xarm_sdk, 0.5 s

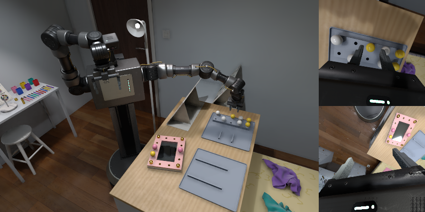R 383 -50 552, 0 0 -100, 0 100 0, 110. L 290 839 114, -22 20 -96, 67 74 0, 45. Base. Camera 1365 -7 1100, -79 18 -59, 27 96 -6
right.set_servo_cartesian([382.8, -50.2, 552.5, -180.0, 0.0, -180.0])
right.set_gripper_position(850)
left.set_servo_cartesian([289.5, 839.2, 113.5, -179.8, -17.1, 137.6])
left.set_gripper_position(350)
base.move(0.0, 0.0, 0.0)

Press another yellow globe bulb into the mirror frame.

right.set_servo_cartesian([383.5, -50.6, 552.1, -180.0, 0.0, -180.0])
left.set_servo_cartesian([288.9, 839.7, 97.3, -179.9, -17.3, 137.6])
